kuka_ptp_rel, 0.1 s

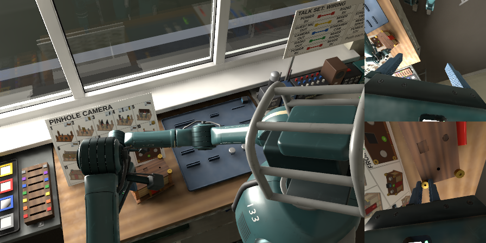R joints 53 10 -38 47 -145 90 159, 592 -181 100, 0 0 -100, -65 76 0, 17. L joints 122 35 -79 93 -60 115 -112, 391 146 566, 0 0 -100, 0 100 0, 110. Torso joints 500. Base. Camera 171 393 1226, 19 -60 -77, -96 -28 -2

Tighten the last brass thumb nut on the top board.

R: PTP_REL {A1 -0.59, A2 -0.94, A3 2.61, A4 -0.07, A5 -2.54, A6 0.60, A7 4.26}
R: GRIP(0.0)
L: PTP_REL {A1 0.01, A2 0.01, A3 0.01, A4 -0.05, A5 0.00, A6 0.03, A7 -0.04}
